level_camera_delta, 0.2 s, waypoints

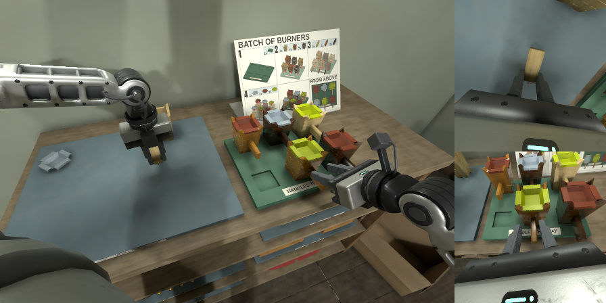R 229 381 313, -29 59 76, 90 -11 43, 36. L -193 416 393, 1 100 0, 91 -1 41, 24. Base. Head 26 45. Camera 1339, 0 71 71, 100 0 0

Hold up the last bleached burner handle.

R486463486538476479500 L541456493500452500490
